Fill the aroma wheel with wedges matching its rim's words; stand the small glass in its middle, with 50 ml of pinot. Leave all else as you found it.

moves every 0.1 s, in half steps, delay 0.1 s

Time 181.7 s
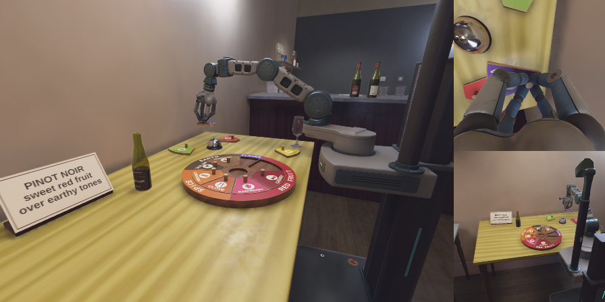C518 R466551549477596514462478590010t500485657i514500658m500513657r486500657e545489512

R560498387501444486500t500514493i478500487m500478487r519500489
R556502385501444486500
R558502387501444486500r518500489
R558502385499442486500
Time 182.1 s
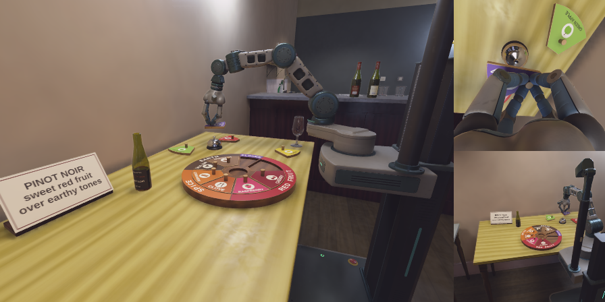C518 R478550526481598508428480566009t500485657i514500657m500513657r486500657e558476504

R556502385499442488500
R556502387497444490500
R558502387497444490500
R558502387498442492500
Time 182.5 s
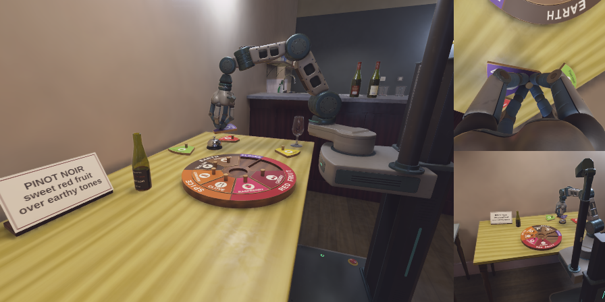C518 R490550501486599502406486531009t500485657i514500657m500513657r486500656e568469496

R556502387498442492500
R558502387496442492500
R556504387494444494500
R556510387494446496500
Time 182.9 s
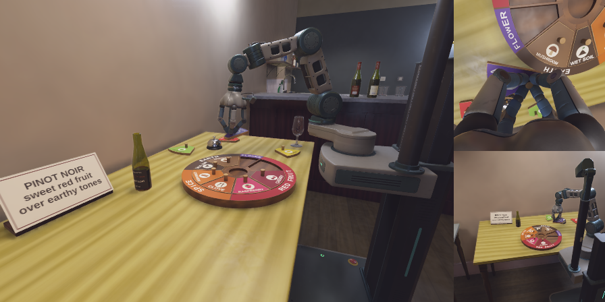C518 R503550477491599495401491489009t500485657i514500657m500513657r486500656e576465491

R554520389494448496500m499478487r517501490e513502481
R547542405496460496500
R536560430496476498500
R520560461i478501487m499478487r517501490
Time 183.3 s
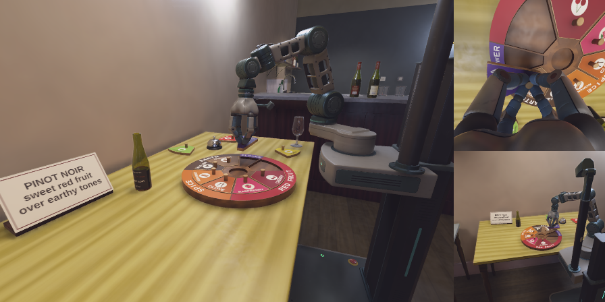C518 R514557456495599490409492458009t500485657i514500657m500513657r486500656e579464486

R505546486498496500500i478501487m499478487
R500524500i478501487m499478487
Rt500512494i480501489m498481489r514501493
Rt500510495i484501491m498484491r511501494
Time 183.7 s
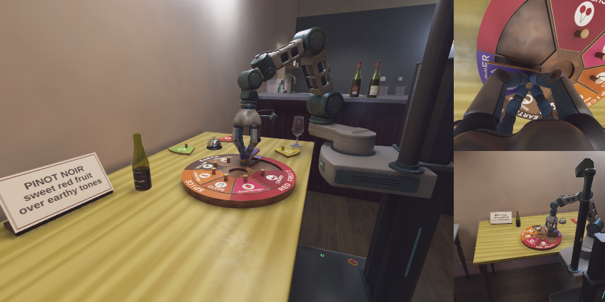C518 R515565452496599489411491455009t500485657i514500657m500513657r486500656e576466484

Ri483501491m498484491r511501494
Ri483501491m498484491r511501494
R500504502494500500500i483501491m498484491r511501494
R500510502486500503500i483501491m498484491r511501494
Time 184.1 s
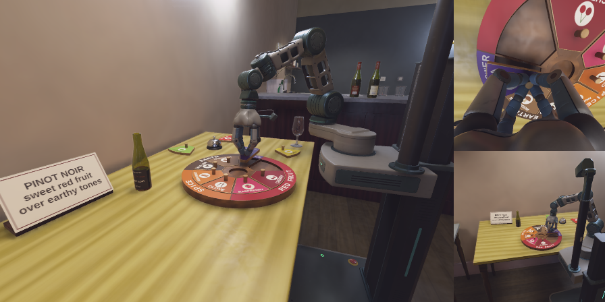C518 R515565452496599488411491456009t500485657i514500658m500513657r485500657e576466484

R500512504482502503500i483501491m498484491r511501494
R500510502482502503500i483501491m498484491r511501494
R500510502482500503500i483501491m498484491r511501494
R500510502484500503500i483501491m498484491r511501494
